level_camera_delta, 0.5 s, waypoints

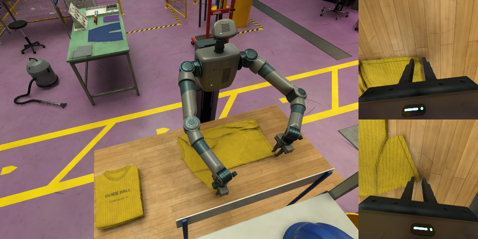R 187 1219 457, -2 100 9, 28 9 -95, 26. L 639 1219 720, -3 100 8, 29 9 -95, 28. Base. Camera 1248, -3 75 66, 100 4 0

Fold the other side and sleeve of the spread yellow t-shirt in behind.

R500519501499500501500 L500501500500500500500 B500500500
